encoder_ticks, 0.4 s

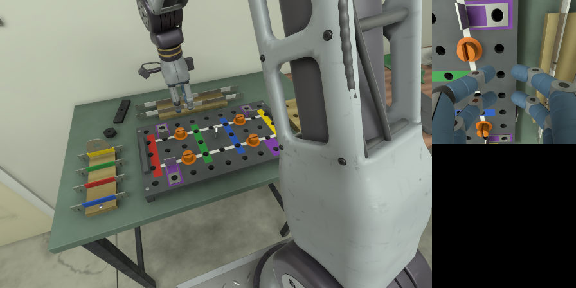R joints -11 26 103 -5 53 15, 823 80 82, -1 -8 -100, 100 -2 -1, 18, tips 18 -17 147, 18 17 146, -18 17 146, -18 -17 146. Torso joints 373. Camera 300 163 461, 64 -23 -73, -34 -94 0
1928,2341,3217,1989,2650,2217,18,18,-17,147,18,17,146,-18,17,146,-18,-17,146,373

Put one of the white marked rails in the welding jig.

2012,2446,3062,2042,2682,2099,18,18,-16,147,18,17,146,-18,17,146,-18,-17,146,373
